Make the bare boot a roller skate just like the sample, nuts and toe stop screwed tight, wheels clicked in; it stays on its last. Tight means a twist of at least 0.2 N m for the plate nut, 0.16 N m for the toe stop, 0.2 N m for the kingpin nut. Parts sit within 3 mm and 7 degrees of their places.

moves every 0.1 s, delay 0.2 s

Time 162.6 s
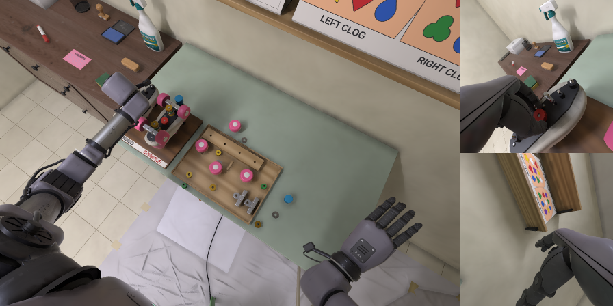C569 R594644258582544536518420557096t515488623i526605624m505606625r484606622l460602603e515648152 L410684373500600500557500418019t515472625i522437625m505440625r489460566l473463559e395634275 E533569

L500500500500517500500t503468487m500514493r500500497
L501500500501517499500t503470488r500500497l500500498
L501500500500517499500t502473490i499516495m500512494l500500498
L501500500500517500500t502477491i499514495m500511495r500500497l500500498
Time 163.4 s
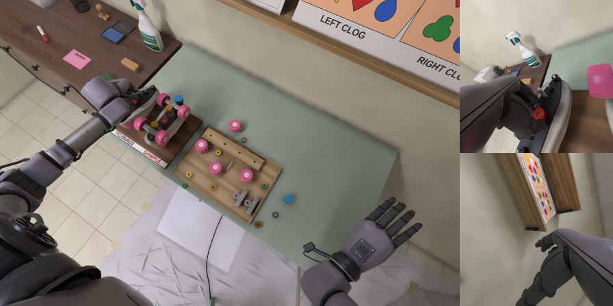C569 R593644259582544536518420557096t515488623i526605624m505606625r484606622l460602603e515648152 L410684373500600500512500401018t515471624i522437625m505440625r489460558l473462553e382624272 E533569

Lt504468487i499518494m500515493r500499499
Lt503474490i499514495m500512494
L500500500500498499500t501491498i500505499m500504499
L500499500500496499500t500501500i500499500m500499500r500501501l500501501
hold
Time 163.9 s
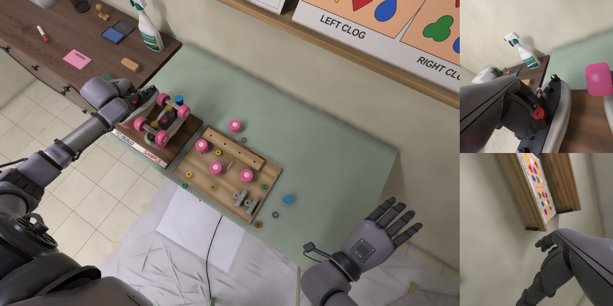C569 R593644258582544536518420557096t515488623i526605624m505606625r484606622l460602603e515648152 L410684373500600500512500401018t515471624i522437625m505440625r488458557l472461551e382624272 E533569

Lt500501500i500499500
Lm500500499
Lt500503500i500497500m500497500
Lt500506500i501494500m500491500r500500502l500500502
Lt500505500i501493500m500490500r500500505l500501504
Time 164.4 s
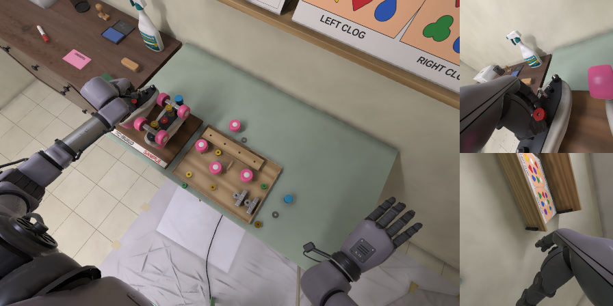C569 R593644258582544536518420557096t515488623i526605624m505606625r484606622l460602603e515648152 L410684373501600500515500401022t515473624i522435626m505437625r488459557l473462552e382625272 E533569

Lt500502500i501493500m500494500r500501506l500501505
L500500500499499501500t500499500i501493500m500499500r500500506l500500505
L500499500l500500503
L500498500500496501500i500498500l500500502
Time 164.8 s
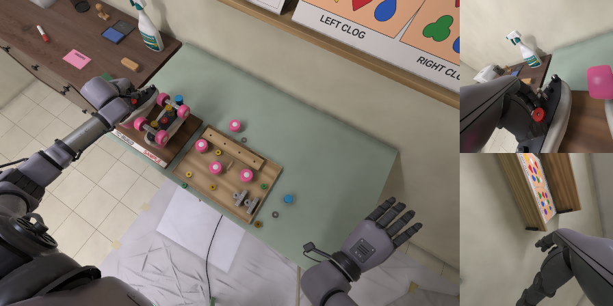C569 R593644258582544536518420557096t515488623i526605624m505606625r484606622l460602603e514648152 L410684373501600500515500401034t515478624i522431625m505428625r489460563l473463557e382625273 E533569

L499498500500490500500i500503500m500501500r500500501
L500499500500484500500
L500500501500476500500i500503500
L500501501500471500500
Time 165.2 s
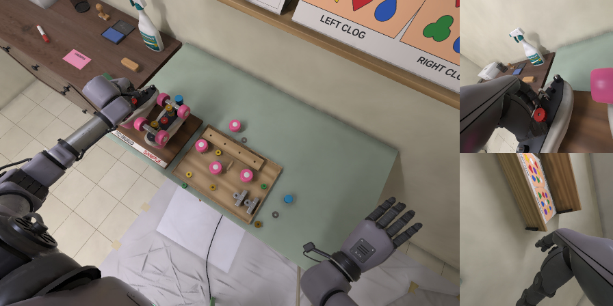C569 R593644258582544536518420557096t515488623i526605624m505606625r484606622l460602603e514648152 L410683373500600500526500404034t515477624i523427625m505429625r489460566l473463559e386628273 E533569

L500502500500470501500
L500502500499470501500
L500502500499470501500
L500502500500474501500
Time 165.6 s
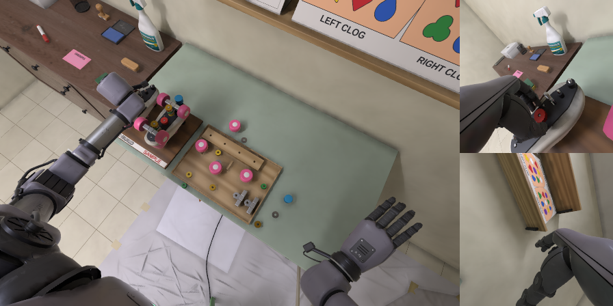C569 R593644258582544536518420557096t515488623i526605624m505606625r484606622l460602603e514648152 L410684373500600500564500423032t515477624i523429625m505430625r489460566l473463559e399636276 E533569

L500502500500486501500
hold
hold
L500500500
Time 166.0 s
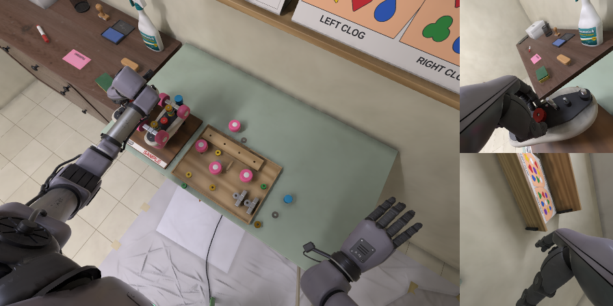C569 R593644258582544536518420557096t515488623i526605624m505606625r484606622l460602603e514648152 L410684373500600500584500445032t515477624i523429625m505430625r489460566l473463559e408638280 E533569

Lt500497500i500502500m500503500
L499500501t500495500i500504500m500505500
L499500501500503500500i500504500m500505500
L499499500500509500500t501500500i500504500m500505500
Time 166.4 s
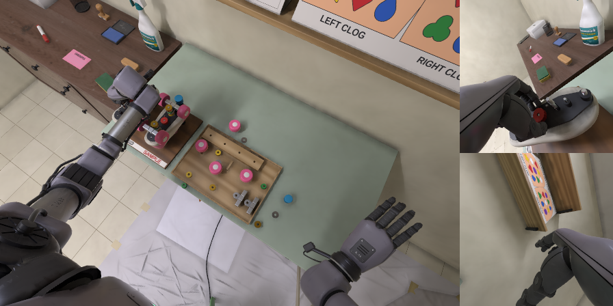C569 R594644258582544536518420557096t515488623i526605624m505606625r484606622l460602603e514648152 L410684373500600499584500445030t515476625i522431625m505432625r489460566l473463559e408638280 E533569

L500499500501515499500i500499500m500505500
L500500500501517499500i500499500m500505500
L500500500500518500500t500501500m500505500
L501500500500517500500m500505500
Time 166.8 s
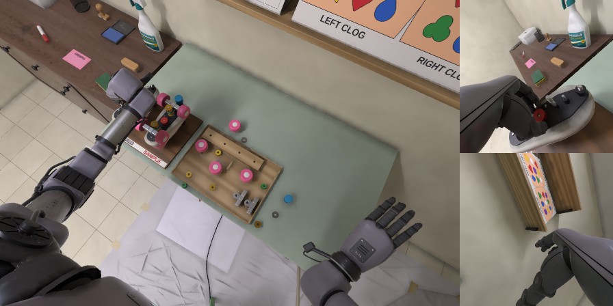C569 R593644258582544536518420557096t515488623i526605624m505606625r484606622l460602603e515648152 L409684373500600500571500430026t515476625i522432625m505438625r489460566l473463559e401636277 E533569

L501500500500517500500t500491498i500504499m500503498
L501500500500517499500t501483496i499508498m500506496r500500497l500500498
L501500500500518499500t501482495m500506496
L500499500500518499500t501485496i500506499m500509496r500500497l500500497
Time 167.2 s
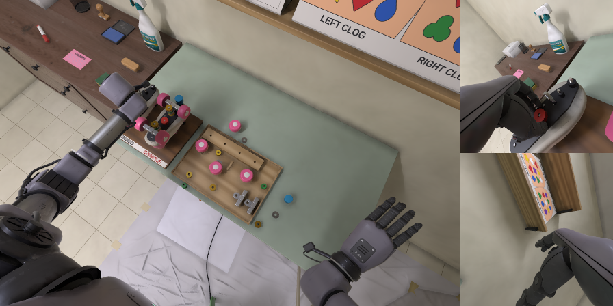C569 R594644258582544536518420557096t515488623i526605624m505606625r484606622l460602603e515648152 L410684373500600500551500414021t516473624i522435624m505440625r489460565l473463559e393633274 E533569

L501499500501517499500t500484495i499507498m500511495r500500497
L501499500501517500500t501481494i499510497m500512495l500500498
L501499500500517500500t501479493m500513494r500500497l500500498
L501499500500516500500t501478492i499511496r500499497l500500498
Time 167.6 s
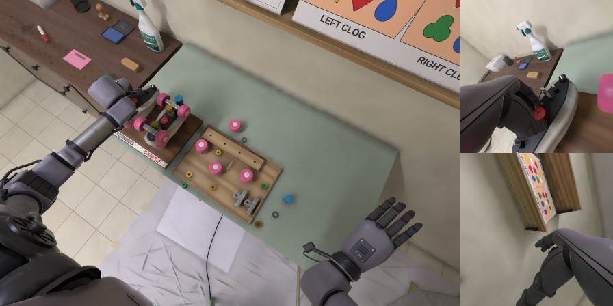C569 R593644258582544536518420557096t515488623i526605624m505606625r484606622l460602603e515648152 L410684373500600500526500403018t516471624i522436625m505440625r489460561l473463556e385628273 E533569

L501500500500514499500t501480494i499510497m500512495l500499498
L501500500500508499500r500499497l500499498
Lt501477492i499512496m500514494r500499498l500499498
Lt501478492i499511496m500512494r500499498l500499498
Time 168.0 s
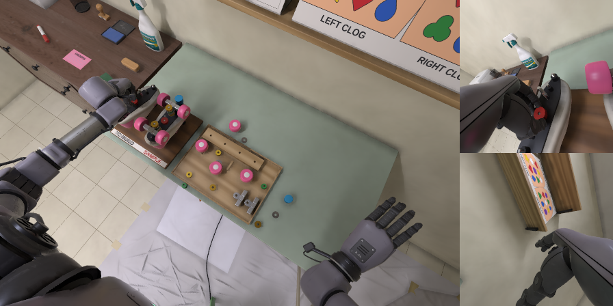C569 R593644258582544536518420557096t515488623i526605624m505606625r484606622l460602603e515648152 L410684373500600500507500400017t516470624i522436624m505441625r488459558l473462553e381623273 E533569

Lt501475490i499513496m500514493r500499499
L501500500500499500500t500484495i499508498m500509496
L501499500500497500500t500497500i500501500m500502500r500500501l500500501
L501499500500496500500t500501500i500499500m500499500r500501501l500501501
hold
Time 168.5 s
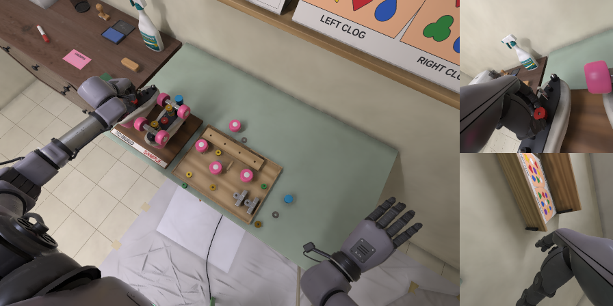C569 R593644258582544536518420557096t515488623i526605624m505606625r484606622l460602603e515648152 L410684373500600500508500400018t516471624i522436625m505440625r488458556l472461552e381623273 E533569

Lt500500499i500499499m500499499
Lt501500500i500499500
Lt501503500i500496500m500497500
Lt500505500i501494501m500491500r500501503l500500503
Lt499506500m500490500r500501505l500501505
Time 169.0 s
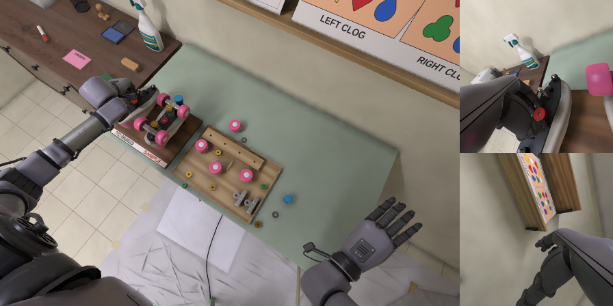C569 R593644258582544536518420557096t515488623i526605624m505606625r484606622l460602603e515648152 L410684373500600501510501401023t516474624i522433625m505438625r488458557l473462552e381624273 E533569

Lt499502500i500498500m500494500r500501506l500501505
Li500501500r500501506l500500504
L500499500499499500500i500501500m500501500
L500498500499494500500t500499500
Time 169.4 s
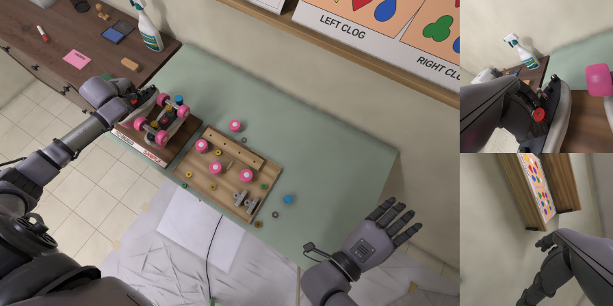C569 R593644258582544536518420557096t515488623i526605624m505606625r484606622l460602603e514648152 L410684373500600501510501401034t515478624i523429625m505429625r489460563l473463558e381624273 E533569

L500497501500488500500
L500499500500481500500
L500501500499473500500
L500501500499469500500
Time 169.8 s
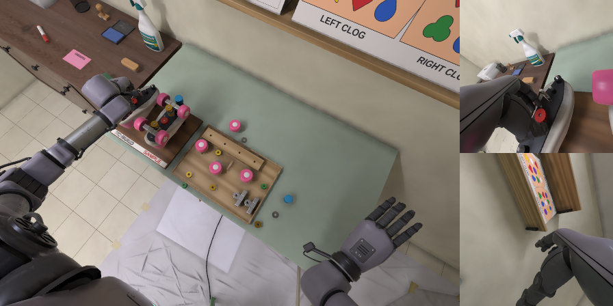C569 R593644258582544536518420557096t515488623i526605624m505606625r484606622l460602603e514648152 L410683373500600500528500404032t515477624i523430625m505430625r489460566l473462559e385627273 E533569

L500502500500469501500
L499503500500468501500
L500503500500468501500
L501501501500477501500
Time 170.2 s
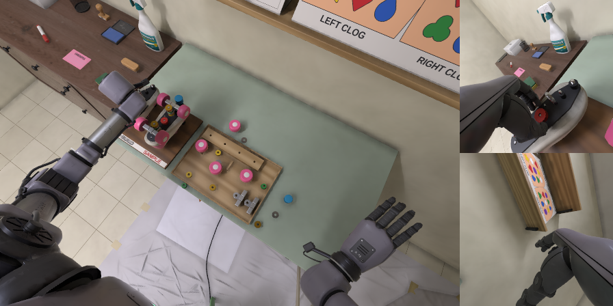C569 R593644258582544536518420557096t515488623i526605624m505606625r484606622l460602603e514648152 L409684373501600500569499427032t515477624i523430625m505430625r489460566l473462559e399635277 E533569

L501501500499489501500
hold
hold
Lt500501500
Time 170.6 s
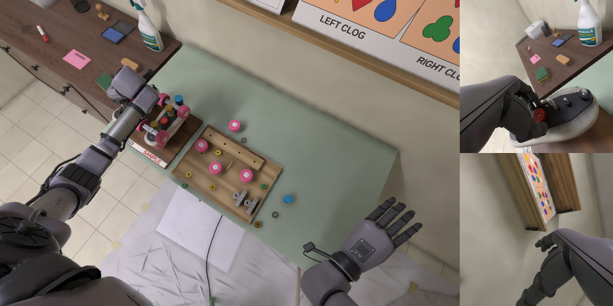C569 R593644258582544536518420557096t515488623i526605624m505606625r484606622l460602603e514648152 L410684373500600499583499444032t515477624i523430625m505430625r489460566l473462559e407637280 E533569

L500500501t500497500i500503500m500503500
L499500502501502500500t500496500i500504500m500505500
L500500501501508500500i500504500
L500499499501514500500t500501500i500504500m500505500
L500500499501516500500i500499500m500505500
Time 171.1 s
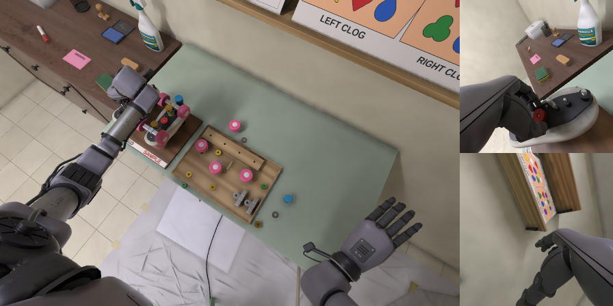C569 R594644258582544536518420557096t515488623i526605624m505606625r484606622l460602603e515648152 L410684374500600500581500442028t515476624i522433625m505433625r489460566l473462559e406637279 E533569

L499500500500517500500m500505500
L500500501500517500500m500505500
L500499500500517500500m500505500
L501500499500517499500m500501500
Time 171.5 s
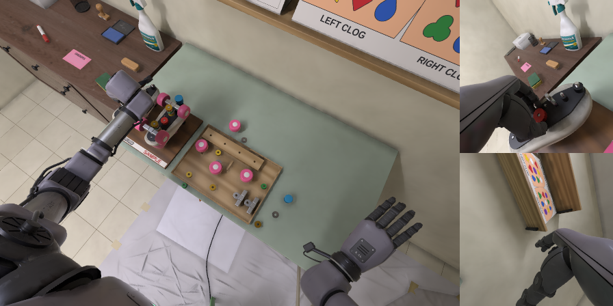C569 R594644258582544536518420557096t515488623i526605624m505606625r484606622l460602603e515648152 L410684374500600500564500423026t515476624i522433625m505439625r489460566l473462559e398635276 E533569

L501500500500517499500t501487497i500506498m500505497r500499499l500500499
L501500500500517500500t502475493i499512497m500510495r500500497l500500497
L501500500500517500500t502473492i499512497m500511494
L500500500500517499500t501479493i499508498r500500497
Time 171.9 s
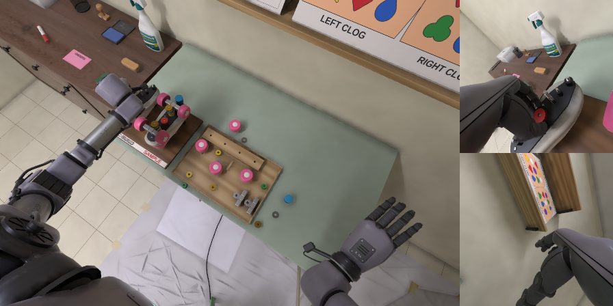C569 R593644258582544536518420557096t515488623i526605624m505606625r484606622l460602603e515648152 L410684373500600500543500410021t516473624i522435624m505441625r489460565l473462559e390631273 E533569

L500499500501517499500t501479493i499509497m500512494r500500497l500500498
L501499500501517500500l500500498
L501499500500515500500r500500497l500500498
L501499500500509499500l500499498
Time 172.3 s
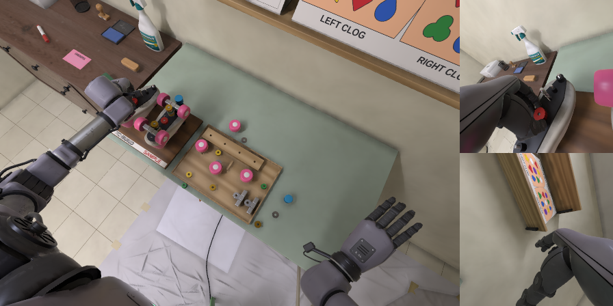C569 R593644258582544536518420557096t515488623i526605624m505606625r484606622l460602603e515648152 L410684373500600501517501401018t516471624i522436624m505441625r489460561l473462555e383625273 E533569

Li499510497r500499497l500499498
hold
Lt502476492i499512497m500514494l500499498
L500500500t502480494i499509498m500511495r500499499
